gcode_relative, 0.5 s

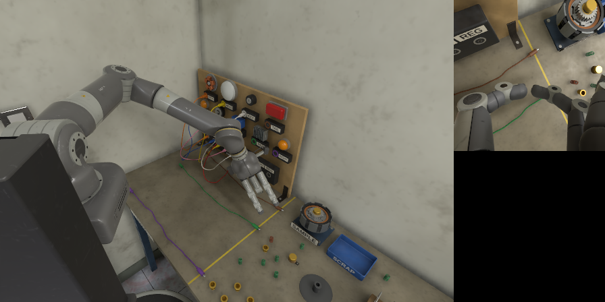R 327 -500 127, -2 -42 -91, -98 -15 9, 5, tips 0 -16 158, 30 122 159, 0 13 160, -30 124 158. Base. Camera -367 -329 798, 82 -6 -58, -7 -100 0

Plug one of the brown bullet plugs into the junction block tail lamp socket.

G91 G1 X-5.5 Y-76.4 Z-72.0 A-0.4 B0.4 C-4.1 S36.2
M100 (thumb) 0.0 -15.7 -0.4
M100 (middle) 0.0 14.7 -0.6
